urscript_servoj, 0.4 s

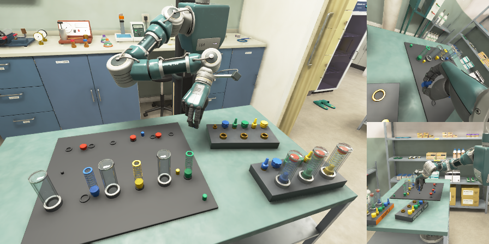R joints 49 54 -58 125 30 -116 105, 471 -246 106, 3 -4 -100, 57 -82 5, 11, tips 15 35 124, 23 62 125, 6 60 125, -10 43 56, -22 42 51. Torso joints 735. Base. Camera 952 -562 501, -72 39 -57, 45 89 4
servoj([0.8556, 0.9379, -1.0070, 2.1849, 0.5235, -2.0251, 1.8303])
rq_move(227)
set_thumb([0.015, 0.035, 0.124])
set_index([0.023, 0.062, 0.125])
set_middle([0.006, 0.060, 0.125])
set_ring([-0.010, 0.043, 0.056])
set_little([-0.022, 0.042, 0.051])
set_torso([0.735])
set_base([0.000, 0.000, 0.0000])

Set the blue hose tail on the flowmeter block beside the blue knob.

servoj([1.3130, 0.7727, -1.5764, 2.1911, 0.8165, -2.0255, 2.3033])
rq_move(255)
set_thumb([0.016, 0.051, 0.118])
set_index([0.022, 0.054, 0.122])
set_middle([0.006, 0.052, 0.121])
set_little([-0.021, 0.041, 0.051])
set_base([0.000, 0.000, 0.0001])
